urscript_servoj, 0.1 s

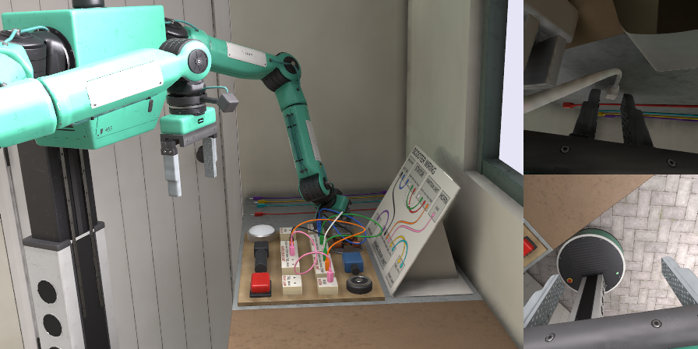R joints 77 57 -73 127 -92 99 -112, 456 -243 376, 0 0 -100, 1 -100 0, 110. L joints 61 59 -124 88 23 -71 -29, 446 616 10, 19 74 -65, -97 25 0, 24. Torso joints 879. Base. Camera 1026 -1109 671, -43 86 -27, 90 43 -5
servoj([1.3379, 0.9979, -1.2735, 2.2092, -1.6111, 1.7270, -1.9612]) # right
rq_move(0) # right
servoj([1.0641, 1.0383, -2.1587, 1.5278, 0.4016, -1.2335, -0.5077]) # left
rq_move(200) # left
set_torso([0.879])
set_base([0.000, 0.000, 0.0000])

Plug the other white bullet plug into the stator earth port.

servoj([1.0578, 1.0316, -2.1576, 1.5195, 0.4014, -1.2307, -0.5040]) # left
set_base([0.000, 0.000, 0.0003])
